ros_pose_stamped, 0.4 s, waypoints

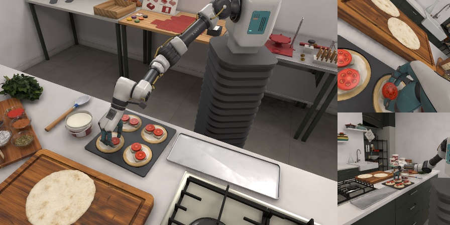R 454 -684 39, 0 0 -100, 79 -62 0, 36, tips 15 20 124, 24 71 126, 6 71 125, -10 40 61, -21 40 55. Base. Camera 1139 -579 758, -76 12 -64, 11 99 6
pose: {position: {x: 0.4540, y: -0.6843, z: 0.0385}, orientation: {x: 0.899, y: 0.437, z: -0.001, w: 0.001}}
gripper: {position: 0.0355}
thumb: {thumb_x: 0.0154, thumb_y: 0.0201, thumb_z: 0.1243}
index: {index_x: 0.0238, index_y: 0.0707, index_z: 0.1257}
middle: {middle_x: 0.0061, middle_y: 0.0705, middle_z: 0.1249}
ring: {ring_x: -0.0096, ring_y: 0.0404, ring_z: 0.0614}
little: {little_x: -0.0215, little_y: 0.0401, little_z: 0.0553}
base: {forward: 0.0000, left: 0.0000, turn_left: 0.000}

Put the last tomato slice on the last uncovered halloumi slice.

pose: {position: {x: 0.4535, y: -0.6844, z: 0.0398}, orientation: {x: 0.900, y: 0.437, z: -0.001, w: 0.001}}
gripper: {position: 0.0348}
thumb: {thumb_x: 0.0154, thumb_y: 0.0195, thumb_z: 0.1243}
index: {index_x: 0.0238, index_y: 0.0718, index_z: 0.1263}
middle: {middle_x: 0.0061, middle_y: 0.0711, middle_z: 0.1249}
ring: {ring_x: -0.0097, ring_y: 0.0402, ring_z: 0.0621}
little: {little_x: -0.0211, little_y: 0.0396, little_z: 0.0556}
base: {forward: 0.0001, left: 0.0001, turn_left: 0.000}
